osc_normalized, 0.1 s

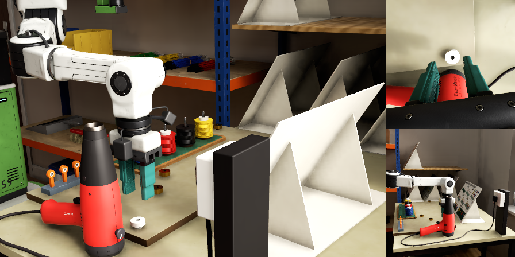R 952 -268 96, -1 1 -100, 100 3 -1, 40. Base. Camera 1597 -908 484, -59 76 -28, 79 61 -3

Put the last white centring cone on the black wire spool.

[-0.001, -0.004, -0.005, -0.004, 0.003, -0.010, 0.15, 0.000, 0.000, 0.000]
